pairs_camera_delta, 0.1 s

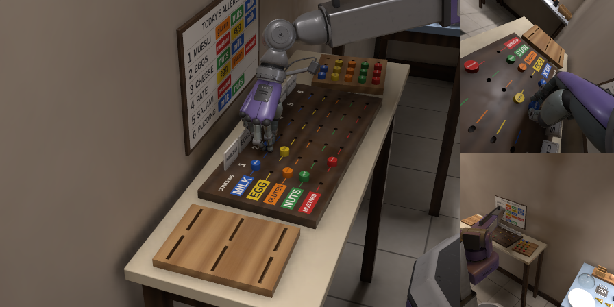R 84 -23 1341, 8 80 60, -44 57 -70, 13, tips 15 32 123, 23 60 122, 6 61 123, -8 28 64, -17 30 57. Base. Camera 742, -2 -84 -54

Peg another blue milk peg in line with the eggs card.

position x=+1 y=+3 z=+5 rotation rx=-4.6 ry=-1.1 rz=+1.8 grip=-13 thumb thumb_x=+1 thumb_y=+14 thumb_z=-5 index index_x=-1 index_y=-4 index_z=-1 middle middle_x=+0 middle_y=-8 middle_z=-3 ring ring_x=+0 ring_y=+0 ring_z=-1 little little_x=+1 little_y=+0 little_z=+1 | base forward=+0 left=+0 turn_left=+0.0
